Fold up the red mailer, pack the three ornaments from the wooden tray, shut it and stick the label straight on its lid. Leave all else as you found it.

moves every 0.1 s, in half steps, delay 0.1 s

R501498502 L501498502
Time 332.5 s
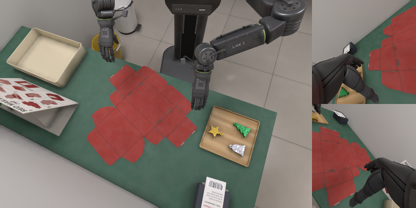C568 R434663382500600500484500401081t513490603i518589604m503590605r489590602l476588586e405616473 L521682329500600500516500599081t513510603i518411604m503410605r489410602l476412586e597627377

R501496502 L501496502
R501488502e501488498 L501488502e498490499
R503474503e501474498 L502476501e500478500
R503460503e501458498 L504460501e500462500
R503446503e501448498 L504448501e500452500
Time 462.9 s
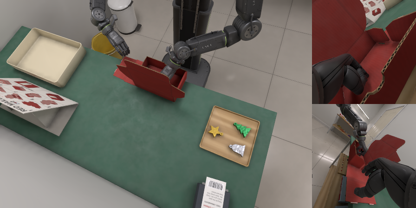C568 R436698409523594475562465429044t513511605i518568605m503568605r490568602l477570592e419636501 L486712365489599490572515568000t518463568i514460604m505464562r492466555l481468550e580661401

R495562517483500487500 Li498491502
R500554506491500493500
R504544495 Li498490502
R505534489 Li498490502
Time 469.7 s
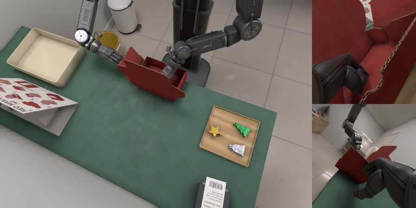C568 R431692388545586475575448459052t513507604i518572605m503572605r490572602l477574592e412642472 L486712365489599490572515568000t518463568i514459605m505464562r492466555l481468550e581661401

R561462469503500505500m500501500 Li498487502
R563470468504500507500e505506491 Li498487502
R565478466504500507500 Li498487502
R568482465504500509500 Li498487502
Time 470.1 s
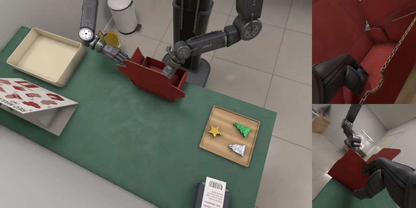C568 R440687384543587477577451458053t513506604i518572605m503571605r490572602l477574592e411641471 L486712365489599490572515568000t518463568i514458605m505464562r492466555l481468550e581661401

R568486465504500509500 Li498487502
R561492469506500510500 Li498487502
R551500473506500510500m500502500 Li498487502
R544506477506500510500 Li498487502
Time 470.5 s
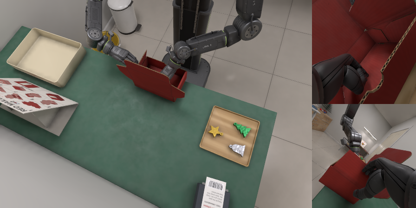C568 R450685379538590479579457457052t513506604i518571605m503571605r490572602l477574592e412643468 L486712365489599490572515568000t518463568i514458605m505464562r492466555l481468550e581661401

R541512478506500510500i500502500 Li498487502
R536518481506500510500 Li498487502
R532524484506500510500i500504500 Li498487502
R524532488 Li498487502
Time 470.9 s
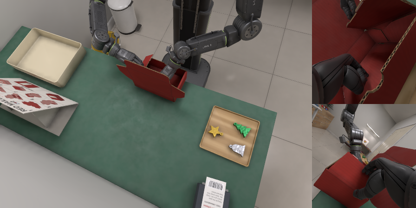C568 R456687376533593482581462456052t513506604i518570605m503572605r490572602l477574592e413645464 L486712365489599490572515568000t518463568i514458605m505464562r492466555l481468550e581661401

R517536490502500507500i500504500 Li498487502
R512540493i500504500 Li498487502
R507542496 Li498487502
R502542499i500501500m500499500 Li498487502
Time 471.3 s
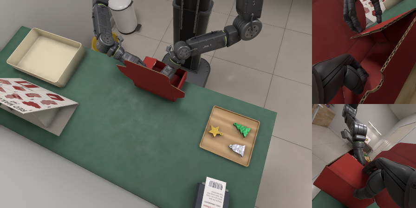C568 R459693374530594484583465455055t513506604i518574605m503574605r490572602l477574592e415647461 L486712365489599490572515568000t518463568i514458605m505464562r492466555l481468550e580661401

R498540499i500499500 Li498487502
R496538501503500505500i500498500m500497500 Li498487502
R493534502504500507500 Li498487502
R493530502507500512500m500496500 Li498487502
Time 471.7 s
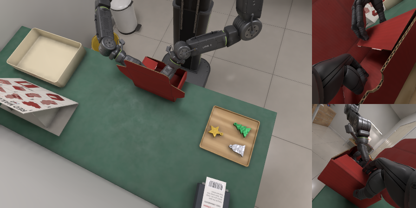C568 R459699374529594484583467455055t513506604i518573605m503574605r490572602l477574592e418649460 L486712365489599490572515568000t518463568i514458605m505464562r492466555l481468550e580661401

R493528502508502517500 Li498487502
R493520502508502515500i500498500m500496500 Li498487502
Li498487502
Rm500496500 Li498487502
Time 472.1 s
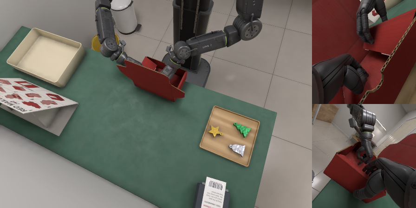C568 R458702375522597487585474454054t513506604i518573605m503573605r490572602l477574592e418649459 L486712365489599490572515568000t518463568i514458605m505464562r492466555l481468550e580661401

Ri500498500 Li498487502
Rm500496500 Li498487502
Li498487502
Rt500503500i500499500m500498500r500497500l500497500 Li498487502
R499504498503498505500t500505500m500499500r500495500l500495500 Li498487502
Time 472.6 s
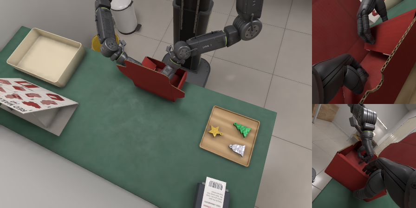C568 R457703375521597488585476453054t513506604i518573605m503573605r490572602l477574592e417648459 L486712365489599490572515568000t518463568i514458605m505464562r492466555l481468550e580661401

R501506496506498510500t500505500i500499500m500500499l500495500 Li498487502
R502510494506496514500t500505500i500499500m500500499r500501500l500495500 Li498487502
R502510494508496515500t500504500i500500501m501500500r500501500l500495500 Li498487502
R501512496508496515500t500504500i500501500m500500501l500495500 Li498487502
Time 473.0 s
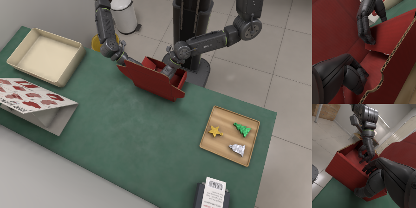C568 R457703375518598490586480454049t513511604i518573605m503573605r490570602l477568592e417648458 L486712365489599490572515568000t518463568i514458605m505464562r492466555l481468550e580661401

R501510496508496515500t500504500l500495500 Li498487502
R501510496508496517500i500501500l500495500 Li498487502
R502510494508496517500t499503500l500495500 Li498487502
R499508496t499503500i500501500l501500500 Li498487502
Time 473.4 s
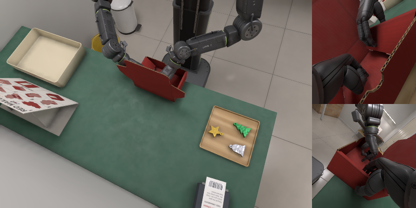C568 R457705375510599495589489455046t513516605i518574605m503574605r490571602l477562592e417648455 L486712365489599490572515568000t518463568i514458605m505464562r492466555l481468550e580661401

R498506499504498507500t500503500i500501500l500501500 Li498487502
R496506501t500503500 Li498487502
R496504501503498503500t500503500 Li498487502
R496504501t500503500 Li498487502
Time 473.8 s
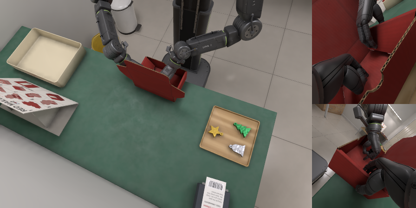C568 R457706374505600497590495456043t513519605i518575606m503573605r490571602l477562592e417648453 L486712365489599490572515568000t518463568i514458605m505464562r492466555l481468550e580661401

R496502501t500503500i500501500 Li498487502
R496502501t500503500 Li498487502
R496502501501498502500t500503500 Li498487502
R494504500t500503500i500501500 Li498487502
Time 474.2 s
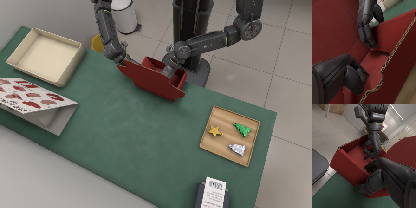C568 R457706375504600498590496457040t513522605i518576606m503574606r490571602l477562592e417647453 L486712365489599490572515568000t518463568i514458605m505464562r492466555l481468550e580661401

R494504500t500503500 Li498487502
R493502502t500503500 Li498487502
R493502502502498501500i500501500 Li498487502
Rt500503500m500500499l500499500 Li498487502
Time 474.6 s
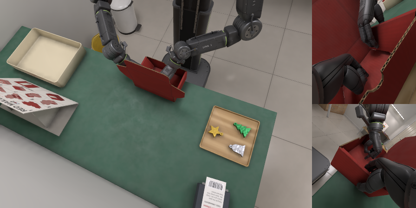C568 R456706375503600498591497458038t513525605i518577606m503574606r490572602l477563592e417647453 L486712365489599490572515568000t518463568i514458605m505464562r492466555l481468550e580661401

R494502500501498502500t500503500l500499500 Li498487502
R496502501t500503500i500501500r500500499l500499500 Li498487502
R493502502t500503500 Li498487502
Rt500503500l500499500 Li498487502
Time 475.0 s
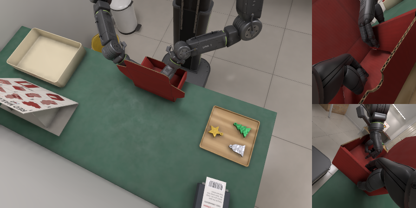C568 R455706375502600499591498459036t513528605i518578606m503575605r490572602l477564592e416647453 L486712365489599490572515568000t518463568i514458605m505464562r492466555l481468550e580661401

R493502502502498501500t500504500i500501500 Li498487502
R493502502m500500501r500500501l500499500 Li498487502
R493502502501498502500t500504500 Li498487502
R493502502t499504500i500501500 Li498487502
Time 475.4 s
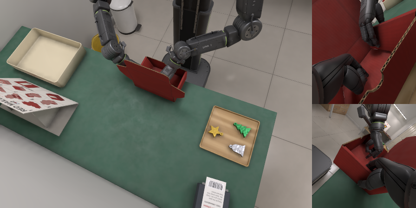C568 R454706376501600499592499460033t513532605i518579606m503576605r490573602l477565591e416647452 L486712365489599490572515568000t518463568i514458605m505464562r492466555l481468550e580661401

Rt499504500 Li498487502
R496502501t501516493i500491501m500495500r500498500l500508500 Li498487502
Rt505531481i499480500m500489499r500495500 Li498487502
Rt507538469i499473498m500484497r500493499 Li498487502
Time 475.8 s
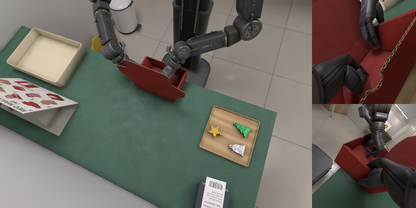C568 R454706376500600500592500460028t513536605i518578606m503576606r490574602l477568592e416646453 L486712365489599490572515568000t518463568i514458605m505464562r492466555l481468550e580661401

Rt507534472r500495499l500502500 Li498487502
Rt506534473i500476496m501485497r500493499l500496501 Li498487502
Rt506533474r500494500 Li498487502
Rt506534474r500494500l500497501 Li498487502
